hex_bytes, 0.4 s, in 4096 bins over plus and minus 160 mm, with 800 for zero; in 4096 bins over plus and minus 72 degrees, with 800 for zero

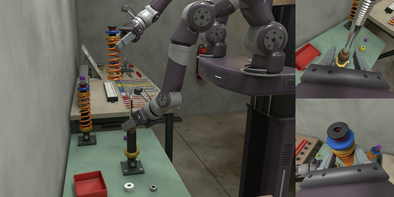R -134 95 1117, -66 55 -50, -60 0 80, 58. L -64 385 971, -60 61 51, 65 0 76, 57. Base. Camera 1274, 0 28 96, 100 0 0

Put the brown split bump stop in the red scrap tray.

8008008008008008007E57F97FB81E800800800D30800800800
